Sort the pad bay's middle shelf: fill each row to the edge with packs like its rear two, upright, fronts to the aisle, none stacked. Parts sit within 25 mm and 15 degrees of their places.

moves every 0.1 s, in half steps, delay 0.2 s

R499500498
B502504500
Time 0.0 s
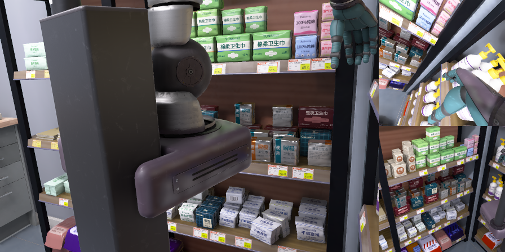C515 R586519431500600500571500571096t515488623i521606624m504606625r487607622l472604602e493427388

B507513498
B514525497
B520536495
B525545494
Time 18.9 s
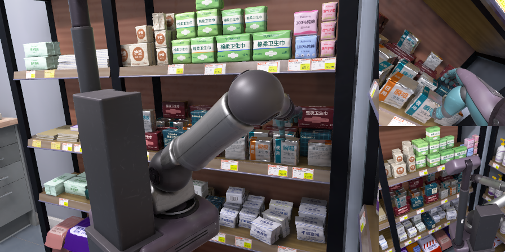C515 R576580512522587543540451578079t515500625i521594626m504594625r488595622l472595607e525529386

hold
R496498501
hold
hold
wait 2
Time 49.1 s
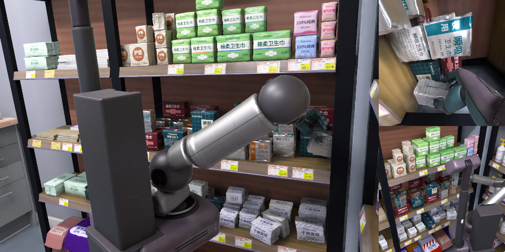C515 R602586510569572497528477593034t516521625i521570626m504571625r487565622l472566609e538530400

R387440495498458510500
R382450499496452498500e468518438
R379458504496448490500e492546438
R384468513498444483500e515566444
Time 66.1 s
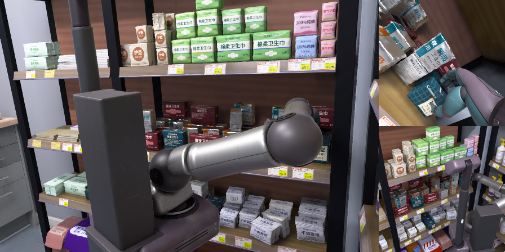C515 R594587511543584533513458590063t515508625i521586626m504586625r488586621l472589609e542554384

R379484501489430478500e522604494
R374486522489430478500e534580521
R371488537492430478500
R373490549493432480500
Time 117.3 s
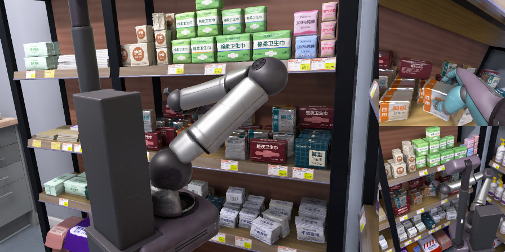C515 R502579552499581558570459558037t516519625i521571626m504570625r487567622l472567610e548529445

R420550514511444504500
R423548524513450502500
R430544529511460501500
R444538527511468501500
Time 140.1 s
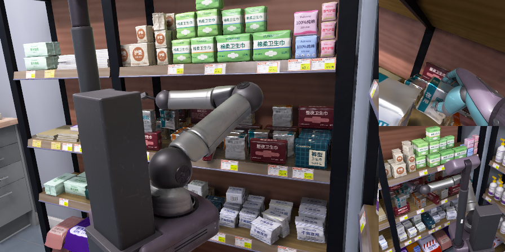C515 R467581597489580560531446578038t515517625i521571626m504569625r487565622l473566609e538548492

R504558499
R505544503499502496500
R505536506
R505526506
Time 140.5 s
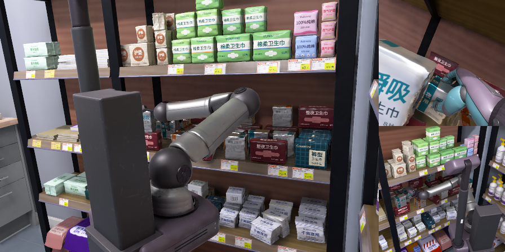C515 R468592597493580559530445578038t515517625i521571626m504569625r487565622l473566609e538552495

R505520506t500505500
R504512505t499501500i500503500m500504500r500504500l500505501
Rt499494500i500511501m500513501r500515501l500515502
Rt500489499i500516500m500516500r500521500l500523500
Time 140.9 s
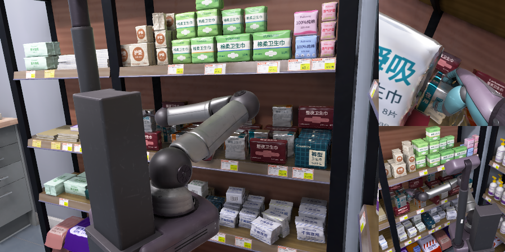C515 R468596599494581559530445578039t515516625i521571626m504570625r487566622l473567610e538554496

Rt500489499i500515499m500515499r501518499l500517499
Rt500493499i500508499m500509499r501511499l501508498
Rt500497500l500504499
Rr500502500
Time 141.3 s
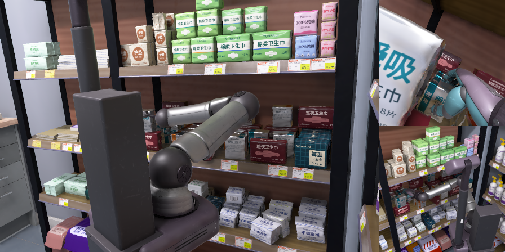C515 R468597599494581559530445578068t515505624i521588625m504587625r488587622l473588610e537555496

hold
hold
hold
hold
hold
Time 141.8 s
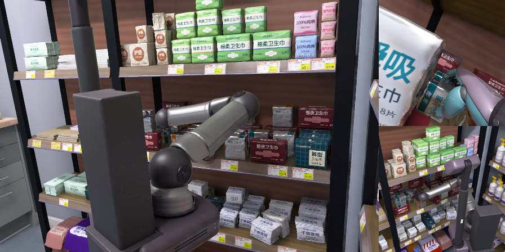C515 R468597599494581559530445578069t515505624i521589625m504589625r488589622l472591609e538555496

R503496495
hold
hold
hold
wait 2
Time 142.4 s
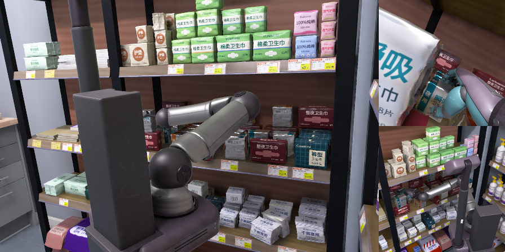C515 R469596599494581559530445578069t515505624i521589625m504589625r488589622l472591609e538554496

R500490497
R499478496t500498500i500502500m500503500r500503500l500503499
R499468496
R498460491
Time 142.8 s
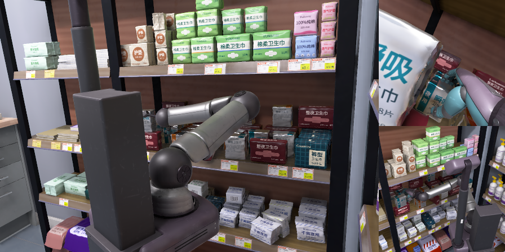C515 R469595598494581559530445578070t515504624i521589625m504589625r488589622l472591609e538554496

R494452481498496501500
R490442467495494504500
R482432449491492505500e508458464
R475424434488492505500e506452461
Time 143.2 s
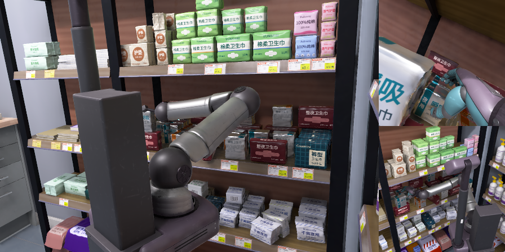C515 R468586595492581557529447580073t515503624i521591625m504591625r488592622l472593608e538549493

R463422424485494505500
R455422420485496505500
R449430428487498503500
R445436442487500503500
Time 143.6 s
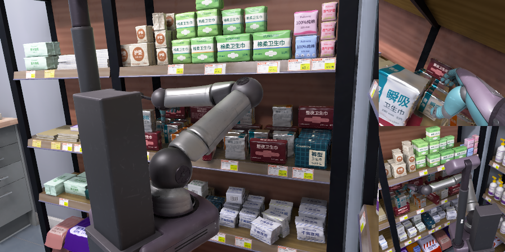C515 R462575585488585551528453584073t515503624i521591625m504591625r488592622l472593608e538540486

R438444461490500504500e458464510
R429448479491502502500e447470525
R428454493494504502500e439474534
R430460502494504502500e436476536
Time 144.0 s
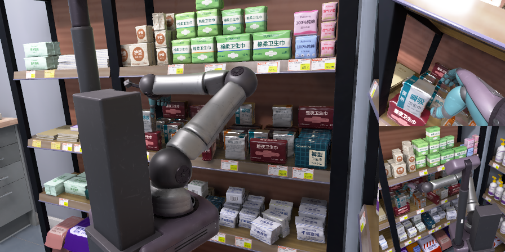C515 R452566577486588546529459587073t515503624i521591625m504591625r488592622l472593608e532533487

R444472506496504501500e447482530
R460480506e460490524
R476490502
hold
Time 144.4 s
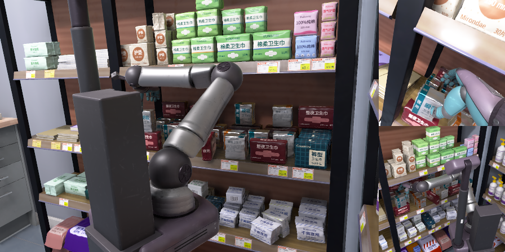C515 R442560578487589544531462587073t515503624i521591625m504591625r488592622l472593608e522529492

hold
hold
R500502506
R500510513
R501522520
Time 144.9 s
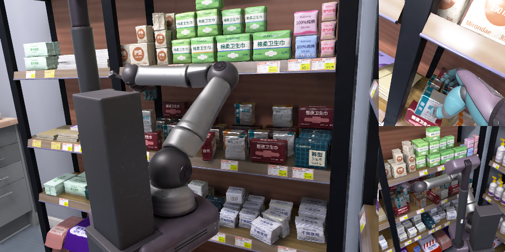C515 R440560579487589544532462587073t515503624i521591625m504591625r488592622l472593608e521529493

R501532520498498501500
R500540513
R500542506t500505500i500495500m500495500r500495500l500495501
R500540500e503518513
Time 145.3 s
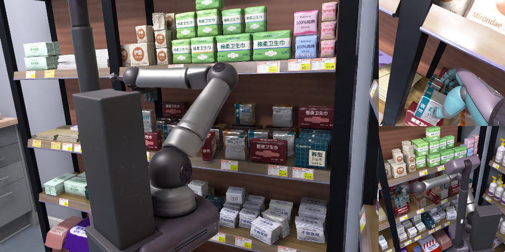C515 R440564582486589543531463587073t515503624i521591625m504591625r488592622l472593608e521531495

R500538497i500495500m500495500l500496501e503518513
R500532497t500503500m500499500r500497500e502516511
R499528496t500508500i500496500m500498500
R499516496t500502500i500498500m500499500r500499500l500499500
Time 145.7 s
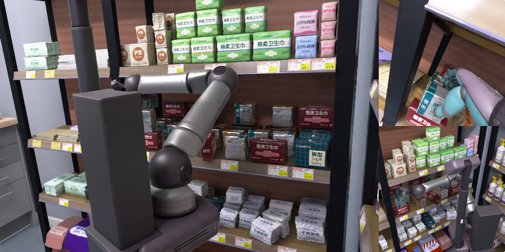C515 R441571583486589543531463588064t515507624i521586625m504586625r488587622l472588609e522534497

R500508497t500499500i500501500
hold
Rt500505500i500494500m500494500r500494500l500494500
Rt500511500i500488500m500488500r500488500l500487500
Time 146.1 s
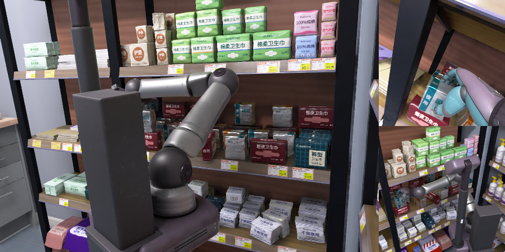C515 R440574583486589543531463587060t515510624i521584625m504586625r488586622l473587609e522535497

Rt500511500i500488500m500488500r500488500
Rt500502500i500499500m501500500r500494500l500496500
Rt500507499i500497500m501500500r500496500l500497500
Rt501512498i500495499m500499499r500497500
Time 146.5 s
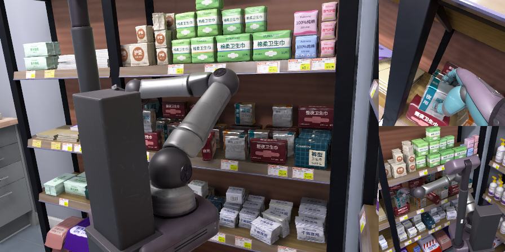C515 R440574583486589543531463588043t515516625i521575626m504575625r488575622l473575609e522535497

R500496497t501513498i500493499
R500486497t501512498i500493499m500496500r500497500l500498500
R499474496i500494499r500496500l500497500
R499466496t500509498i500494499m500497500
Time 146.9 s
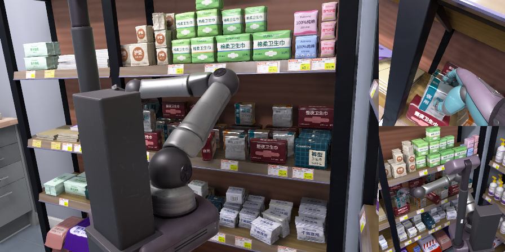C515 R441574583486589543531463588038t515522624i521573625m504575624r488572622l473573609e522535497

R500464497t500509498i500494499m500497499r500496499l500497500
R500472497t500509498m500497499
Rt500509499
hold
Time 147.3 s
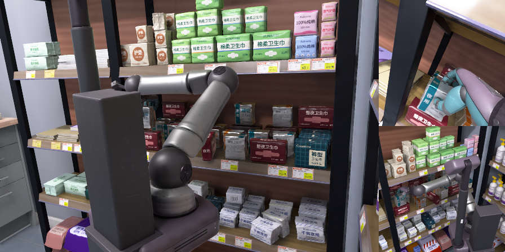C515 R440569583486589543531463588033t516524624i521571625m504573625r488570622l472570609e521532496

Rm500498500r500498500l500499500
Rt500508499r500497500
Rt500505499i500497500l500498500
R500498503t500503499i500498500r500497500
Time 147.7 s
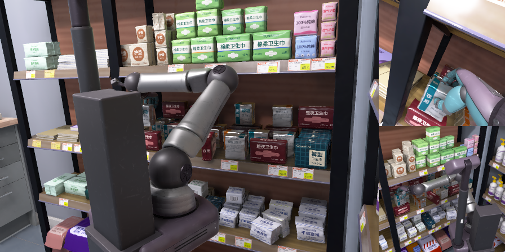C515 R440568583486589543531463588031t516525624i521570625m504572624r488569622l472569609e521532496

R500496516503500500500t500502499m500499500r500497500
R500498534507500499500i500498500e492516518
R500502555509498498500t500503500
R499514567510498496500i500499500
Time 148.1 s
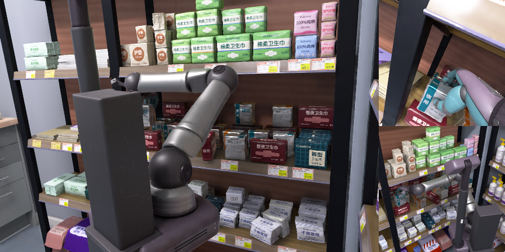C515 R440568585486589544531462587034t516521624i521570625m504571625r487567622l472568609e520533497

R499526569510498496500
R502544564510500496500t500504499
R504566557509502498500e487546537
R509578547e492550536
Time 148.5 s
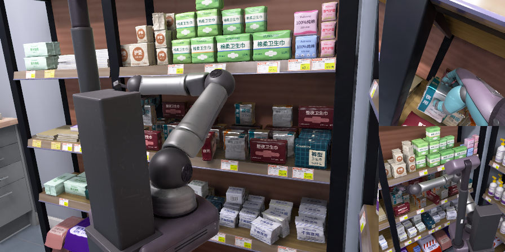C515 R441571596487587548529457585036t516520625i521571625m504571625r487567622l472568609e518537502

R513582536504504499500e495548531
R512572526503504497500e495540525
R511560519503504497500t500506500i500498500
R512548516
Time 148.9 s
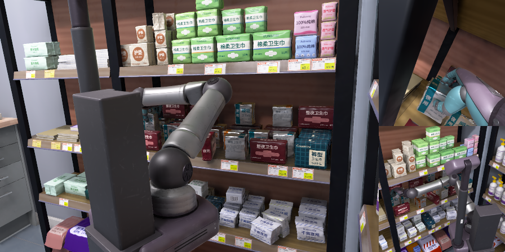C515 R443584605489585551530454584036t516519624i521571625m504571625r487567622l472568609e517545507

R512538514502502499500t500507499
R509528511t499505499
R507522508
R504516505t499503500i501500500m500501501r500500499l500501500
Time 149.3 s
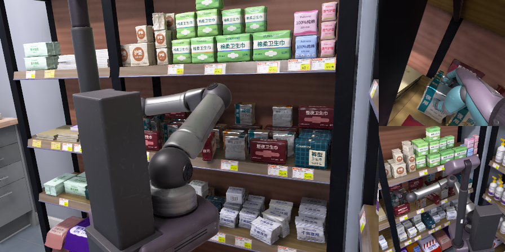C515 R445592608491585552531453583035t516521625i521570626m504571625r487567622l472568609e517549509

Rt500497500i500506500m500506501r500508500l500508501
R500502500t500490500i500513500m500512500r500512500l500518501
Rt500489500i500514500m500513500r500516500l500519500
Rt500490500r500513500
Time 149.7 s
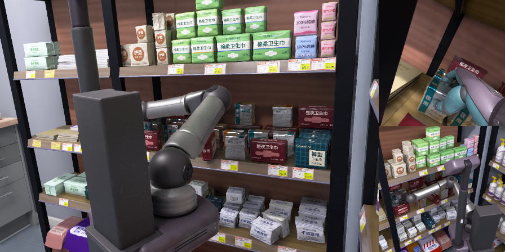C515 R445595609491585552531453583042t515518625i521574626m504575626r487571622l472572610e517550510

Rt500495500
hold
hold
hold
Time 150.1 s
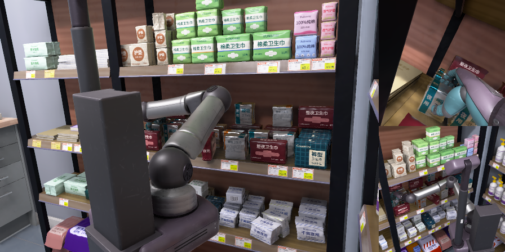C515 R445595609491585552531453583064t515507625i521586626m504586626r487586622l472589609e517550510

Rt500501500
hold
hold
R499488496504500499500
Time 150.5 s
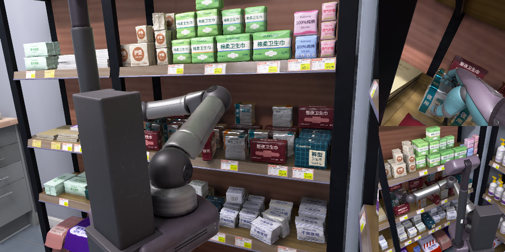C515 R445595609491585552531453583063t515508625i521586626m504586626r487586622l472589609e517550510

R500478494509500498500t500499500i500501500m500501500r500501500l500501500
R501468492510500496500
R500462487
R498456473498498501500m500501500e508480485
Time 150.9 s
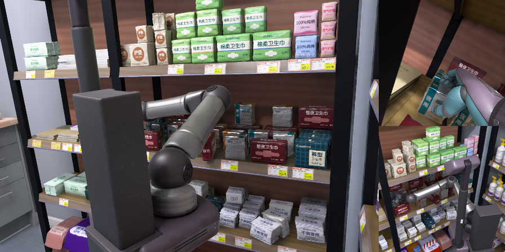C515 R445593609492583555530450581064t515507625i521587626m504586626r487587622l472589609e517549509

R496452456490498506500e516474478
R495452439481498509500
R491458426477500510500
R487472411475500511500
